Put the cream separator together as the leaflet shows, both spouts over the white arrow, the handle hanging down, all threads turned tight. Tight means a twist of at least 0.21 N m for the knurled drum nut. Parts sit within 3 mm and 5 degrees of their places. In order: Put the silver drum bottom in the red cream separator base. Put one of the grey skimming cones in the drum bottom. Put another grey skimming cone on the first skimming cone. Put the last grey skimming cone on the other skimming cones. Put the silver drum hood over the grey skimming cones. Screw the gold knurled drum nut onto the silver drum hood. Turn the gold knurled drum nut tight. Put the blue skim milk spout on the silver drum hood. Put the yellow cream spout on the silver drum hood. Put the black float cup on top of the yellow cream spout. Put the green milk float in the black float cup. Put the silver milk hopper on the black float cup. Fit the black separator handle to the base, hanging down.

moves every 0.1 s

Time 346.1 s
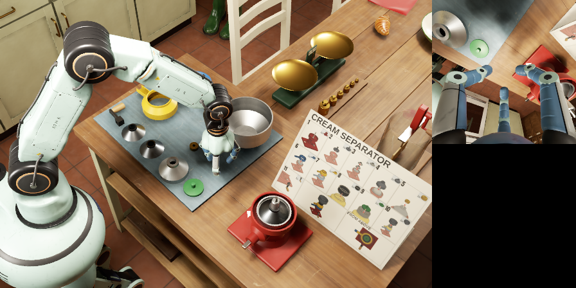C552 R499780454502600498579497439048t500468647i527516647m473516647e433662440

R462515532501498501500
R461516532
R462516532
R462517532501499501500
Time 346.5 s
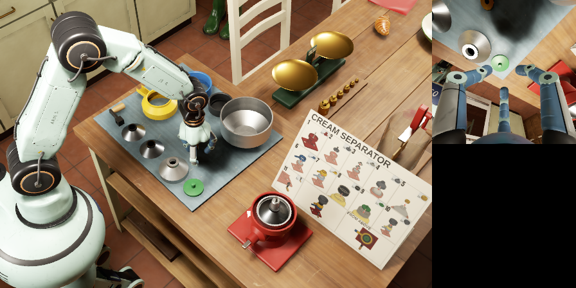C552 R482787469501600498580498441048t500468647i527516647m473516647e427660446

R461516532
R462516531501499501500
R462516532
R461516533501499501500
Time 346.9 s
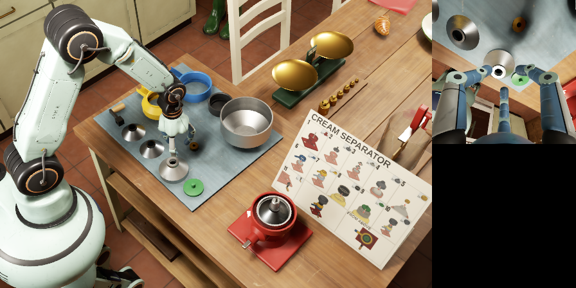C552 R465794482501600498581498442048t500468647i527516647m473516647e423661453

R461516532
R461516532502499500500
R462516531502499501500
R467516527501499501500
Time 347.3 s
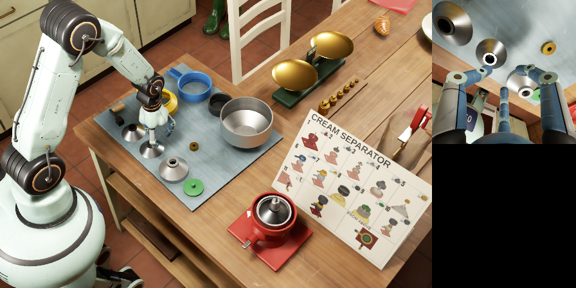C552 R448801496501600499582499443048t500468647i527516647m473516647e419663462

R473517523
R484515514
R494512505
R499507501
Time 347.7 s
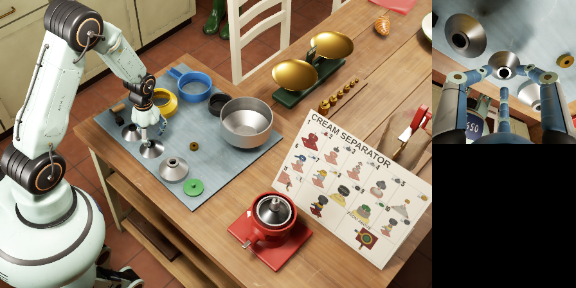C552 R442807501501600500582499443048t500468647i527516647m473516647e419666469

hold
hold
hold
hold
R500504497
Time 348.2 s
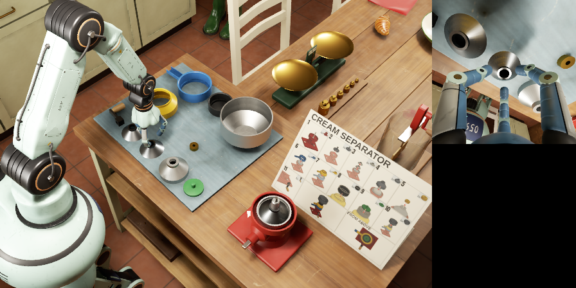C552 R442807501500600500582500443048t500468647i527516647m473516647e419667469

R500509494
R501513495
R501515497t500507500i494497500m505496500
R500514498t500504499i497499499m502498499
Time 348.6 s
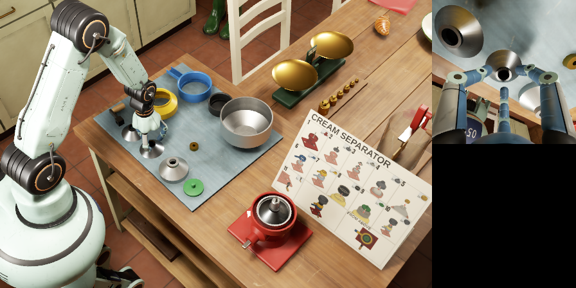C552 R442813499500600500582500443046t500469647i527515647m473516647e422670472

R500510499t500507498i492495497m508495497
Rt500506500i495497500m504497500
Rt500504501i497498501m503498501
Rt500503501i498499501m501499501
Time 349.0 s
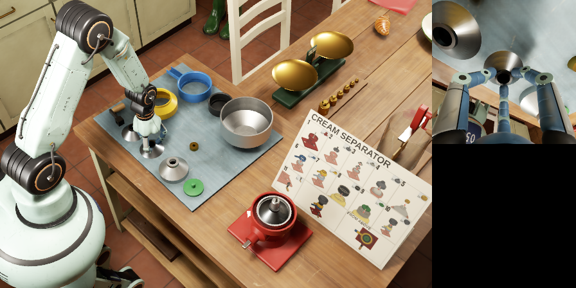C552 R442815499500600500582500443032t500476647i520512646m479512646e423671473

Rt500498500i496498500m503498500
Rt500503499i497498499m502499499
Rt500507497i493496496m507496497
hold
Rt500506498i493496497
hold
R500500500t500507498i492496497m508496497
R500499500t500508497i491495496m509495496
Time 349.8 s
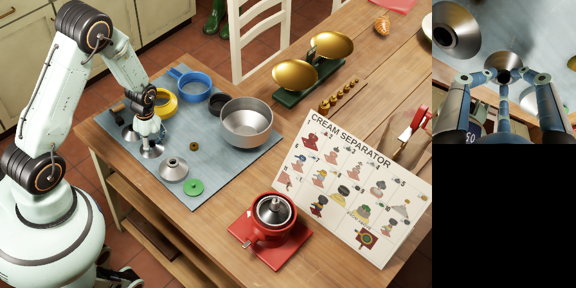C552 R442815499500600500582499443028t500478646i519511646m481511646e423671473

R500497500i490494496m510495496
R500493500t500509496i489493495m510494495
R501484499
R504475496
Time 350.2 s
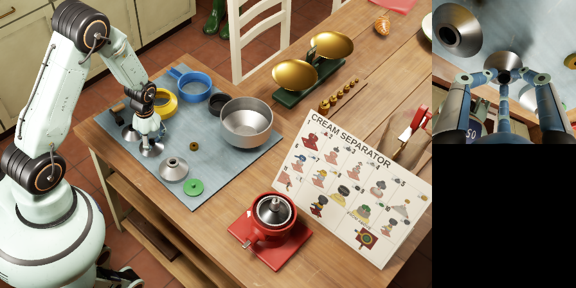C552 R442811499500600500582500443027t500479646i518511646m481511646e421668471

R513468489
R523465481
R531469475i489493495m511493495
R536475471t500510496i487492494m513492494
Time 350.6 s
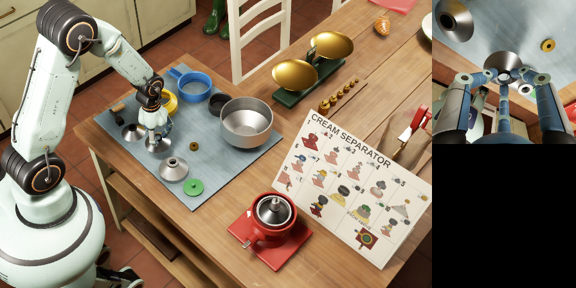C552 R451797491500600500582500443026t500479646i518511646m481511646e418660458

R538480469t500511495i485491493m514492493
R539482469t500512495i485491492m515491492
R540483468
R541483468
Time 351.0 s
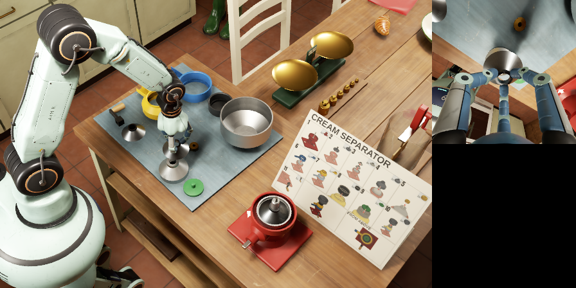C552 R466789479500600501582500443026t500479646i518511646m481511646e421658449

R541483468
R541483467
R540483467
R540483468
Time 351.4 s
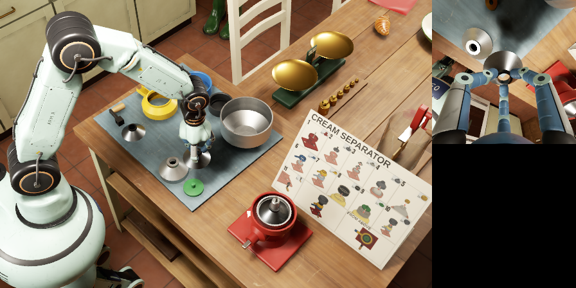C552 R486781463500600501582501443026t500479646i518511646m481511646e426659443

R540483468
R540483468
R540483468t500510496i488492494m513493494
R539484468t500511495i486492493m515493493
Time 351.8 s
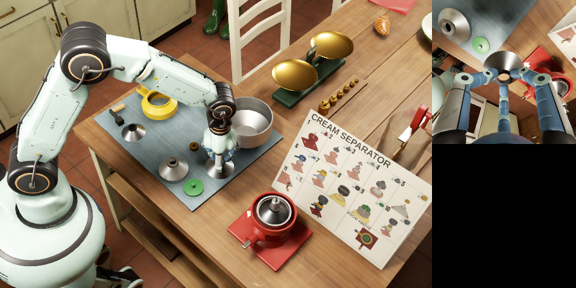C552 R504773449500600501582501443026t500479646i518511646m481511646e433662438

R539484468t500510496i488492494m513493494
R540483468t500509497i489493495m512494495
R540484468t500510496i488492494m513493494
R539486468t500511495i486492493m515492493
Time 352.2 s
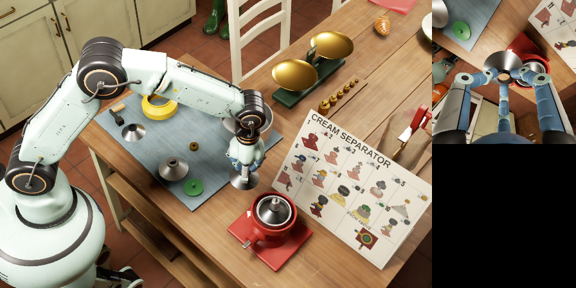C552 R522766435500600501582501443026t500479646i518511646m481511646e442668432

R540491468t500512494i485491492m515492492
R539498469
R531509475
R521518484
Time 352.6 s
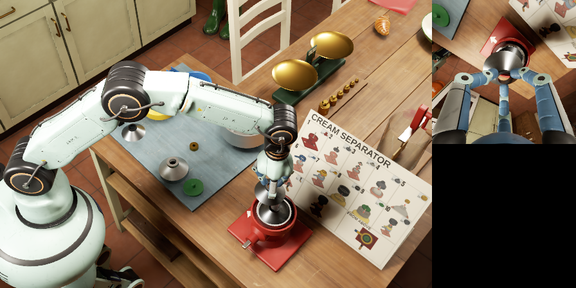C552 R538766422499600501582501443026t500480646i518511646m481511646e455679426

R510518493
R503515498t500509497i487492494m513493494
R500508499t500508497i489493495m512494495
Rt500507497i490494495m511494495
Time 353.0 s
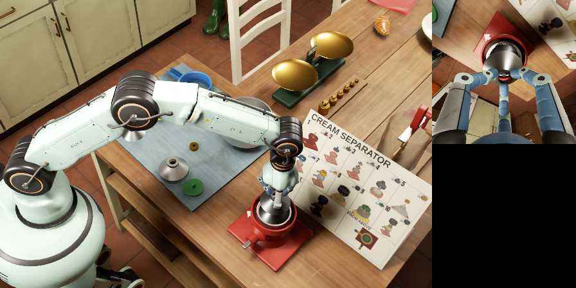C552 R541772420500600500582500443026t500479646i518511646m482511646e458683425

Rt500508497
hold
hold
R500505501498499497500
R500512502497499495500
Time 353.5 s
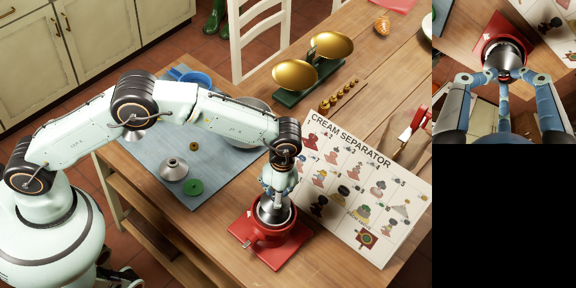C552 R541773420502600499583498444026t500479646i518511646m482511646e457682425

R500516502498500497500
R500519501t500510496i488493494m512494494
R500519500t500508496i490494495m511494495
R500514500
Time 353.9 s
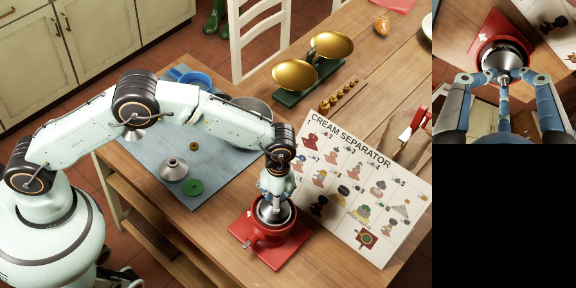C552 R541781421504600497582495444026t500479646i518511646m482511646e458683426

R500511500
R500508500
R500505500
hold
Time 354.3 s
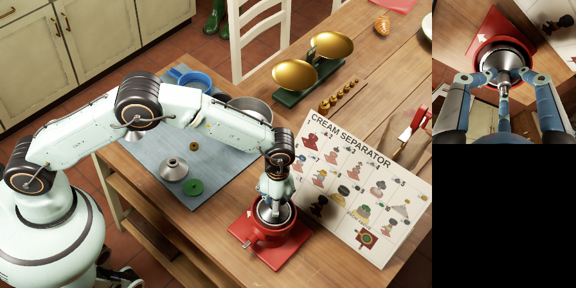C552 R541784421505600497582495444026t500479646i518511646m481511646e459684426

Rt500510496i488494494m512494494
Rt500511496i486493493m514493493
Rt500509497i489494495m511494495
R500501500t500503499i496498499m504498499
R500500500t500499500i501500500m499500500
Rt500496500i503501500m497502500
Rt500495500i505502500m496502500
Rt500491500i508504500m493504500
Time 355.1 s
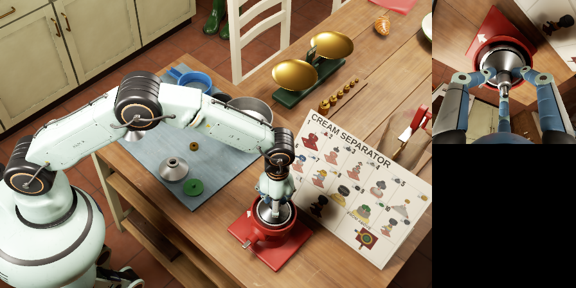C552 R541784421505600497582495444034t500475646i521513646m478513646e459684426

hold
Ri504502500
R501498500
R500492500
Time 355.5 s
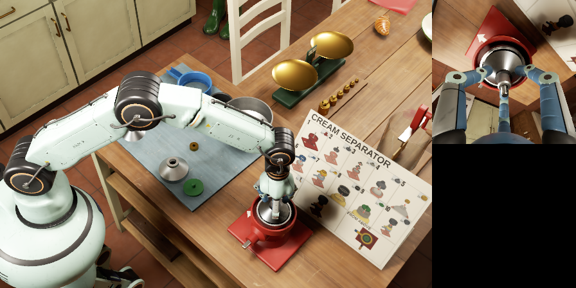C552 R541784421505600498582495444046t500469646i527515646m473516646e459684426

R499484500
R498472501
R495464504i501501500m499500500
R484469513
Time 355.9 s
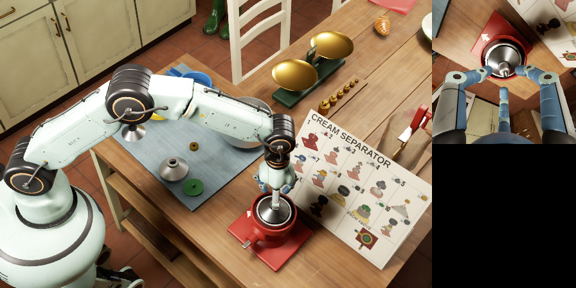C552 R539771422505600498582494444047t500469646i527516647m473516646e455679427

R472482524
R465494530500499501500
R462504533
R462510533501499501500
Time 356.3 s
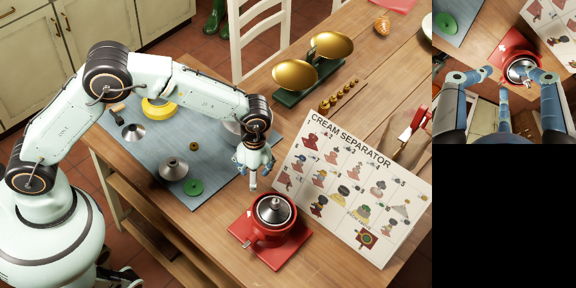C552 R523770436505600498583495445047t500469646i528516647m472516646e444669432

R462513533
R463513532500499501500
R462513533
R461513533501499501500
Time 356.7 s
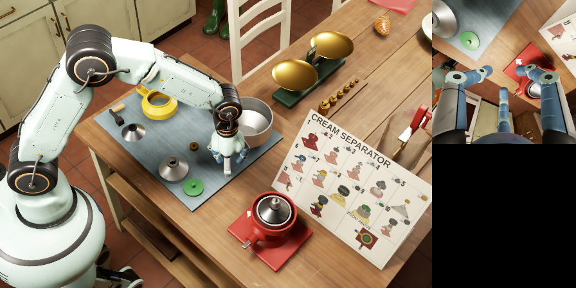C552 R506775450504600498584495446047t500469646i528516647m472516646e434663438

R462513532
R462513532501499501500
R462513533
R462513533501499502500
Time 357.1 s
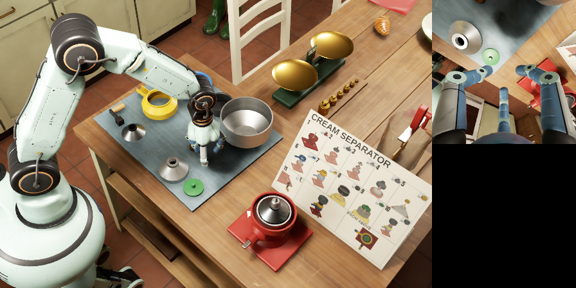C552 R491780462504600498584496447047t500469646i528516647m472516646e427660443

R462513533
R461514533
R461513533501499501500
R462513533
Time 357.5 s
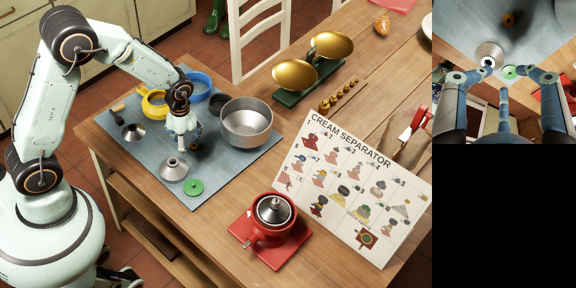C552 R472787479502600499585497448047t500469646i528516647m472516646e422659449

R462513533501499501500
R461513533
R462513533501499501500
R462513533
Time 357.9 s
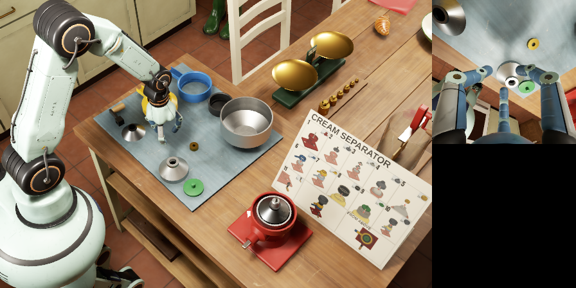C552 R455793493502600499586498449047t500469646i528516647m472516646e418659456

R461513533501499501500
R462513533
R461513534501499501500
R461513533
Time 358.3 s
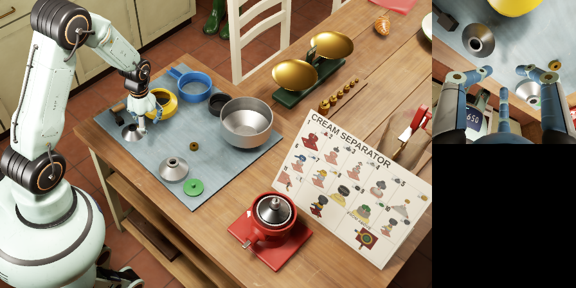C552 R438798507502600499587498450047t500469646i528516647m472516646e413662466

R463513532501499501500
R466515529501499502500
R472515524
R483514515
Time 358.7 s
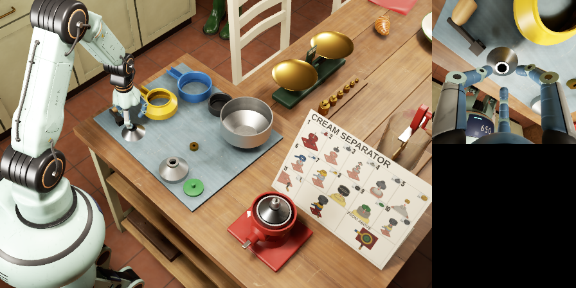C552 R424805519500600499587499451047t500469646i528516647m472516646e409667476

R494511506
R499507501
hold
hold
